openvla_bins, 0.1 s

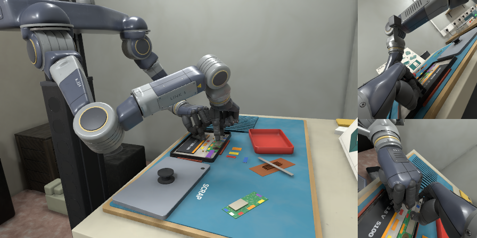R 129 48 778, 5 96 28, 41 -28 87, 17, tips 15 24 124, 15 69 125, 7 43 74, -10 40 66, -21 39 60. L 76 56 773, 41 86 -29, -36 45 82, 0, tips 21 -44 80, 17 -48 125, 6 -44 75, -10 -40 66, -22 -39 60. Base. Camera 1140, -5 -96 -28

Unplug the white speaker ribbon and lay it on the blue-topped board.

128 128 128 128 128 128 29 129 129 127 129 126 127 128 128 128 128 128 128 128 128 127 128 128 128 128 128 128 0 128 128 128 128 128 128 128 128 128 128 128 128 128 128 128 128 128 128
